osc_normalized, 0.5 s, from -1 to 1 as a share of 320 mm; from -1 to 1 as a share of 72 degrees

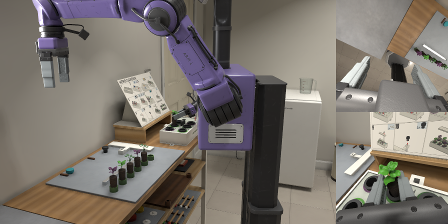R 248 -712 131, 90 20 -39, 21 -98 -1, 28. L 544 219 484, 0 0 -100, 0 -100 0, 94. Base. Camera 153 1105 613, 7 -97 -24, -100 -7 -1

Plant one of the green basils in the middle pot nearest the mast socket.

[0.000, -0.002, -0.062, 0.000, 0.000, 0.000, 0.51, 0.000, 0.000, 0.000, 0.000, 0.000, 0.000, -1.00, 0.000, 0.000, 0.000]
